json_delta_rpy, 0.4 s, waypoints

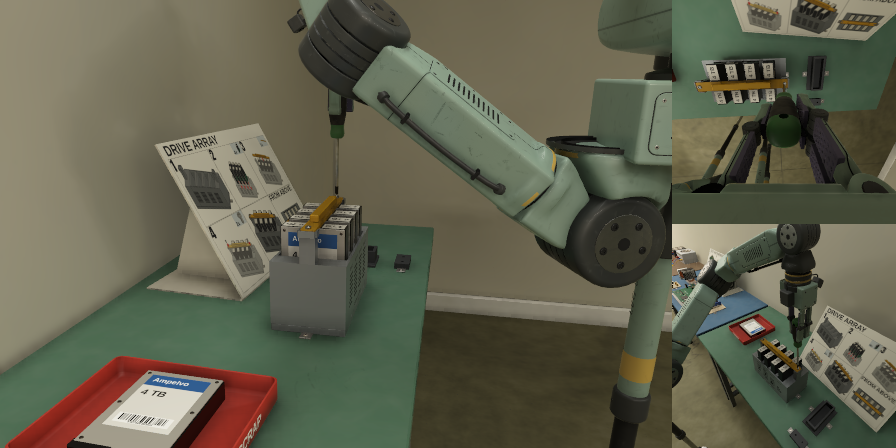R 594 -263 335, 1 -6 -100, -3 -100 6, 31. Base. Camera 406 682 385, 19 -95 -27, -98 -20 1

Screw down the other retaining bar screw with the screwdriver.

{"arm": {"position": {"x": -0.3, "y": -1.9, "z": 0.1}, "rotation": {"roll": 1.2, "pitch": 3.4, "yaw": 57.6}, "grip": 0.01}}
